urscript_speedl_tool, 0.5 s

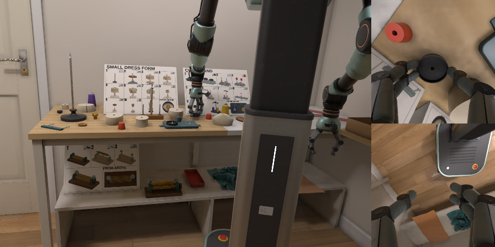R 590 384 1067, 0 100 0, -99 0 15, 59, tips 0 -39 145, 12 38 146, -12 38 146. L 72 357 1503, 0 100 0, -54 0 -84, 51, tips 0 34 145, 12 -34 147, -12 -34 147. Base. Camera 1151, 2 27 96, 100 -6 0

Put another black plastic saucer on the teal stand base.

speedl(in_tool([0.000, 0.000, 0.000, 0.00, 0.00, 0.00]), a=5) # right
rq_move(134) # right
set_thumb([0.000, 0.000, 0.000]) # right
set_index([0.000, 0.000, 0.000]) # right
set_middle([0.000, 0.000, 0.000]) # right
speedl(in_tool([0.051, 0.123, -0.042, 0.00, 0.01, 0.21]), a=5) # left
rq_move(183) # left
set_thumb([0.000, 0.000, 0.000]) # left
set_index([0.000, 0.000, 0.000]) # left
set_middle([0.000, 0.000, 0.000]) # left
set_base([0.000, 0.000, 0.000])
